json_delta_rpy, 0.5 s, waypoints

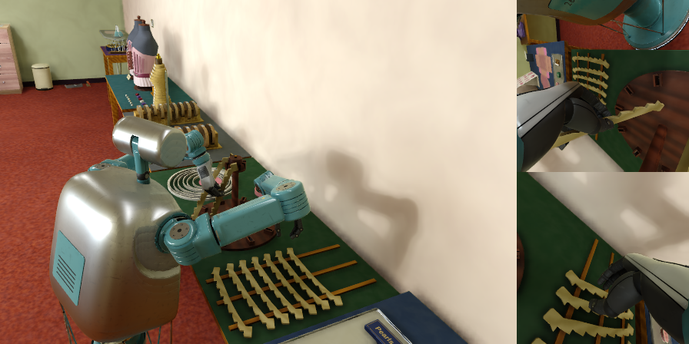R 576 -213 122, -18 -4 -98, 78 -61 -12, 32, tips 15 23 124, 21 70 125, 4 71 125. L 479 52 226, 66 -1 -75, 50 75 44, 2, tips 16 -38 125, 21 -56 126, 4 -55 126. Base. Camera -361 -962 950, 65 62 -44, 71 -71 4

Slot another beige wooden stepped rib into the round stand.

{"right": {"position": {"x": 9.6, "y": -41.0, "z": -21.3}, "rotation": {"roll": 2.1, "pitch": -7.1, "yaw": 12.1}, "thumb": {"thumb_x": -0.2, "thumb_y": 0.2, "thumb_z": 0.0}, "index": {"index_x": 0.0, "index_y": -0.1, "index_z": 0.0}, "middle": {"middle_x": 0.0, "middle_y": -0.1, "middle_z": 0.0}}, "left": {"position": {"x": 2.2, "y": 40.8, "z": 19.7}, "rotation": {"roll": -14.4, "pitch": 19.1, "yaw": 23.0}, "grip": 0.00, "thumb": {"thumb_x": -0.1, "thumb_y": -5.0, "thumb_z": -1.3}, "index": {"index_x": -0.1, "index_y": 2.4, "index_z": -0.8}, "middle": {"middle_x": 0.1, "middle_y": 2.6, "middle_z": -1.1}}, "base": {"forward": 0.1, "left": 0.0, "turn_left": 0.0}}
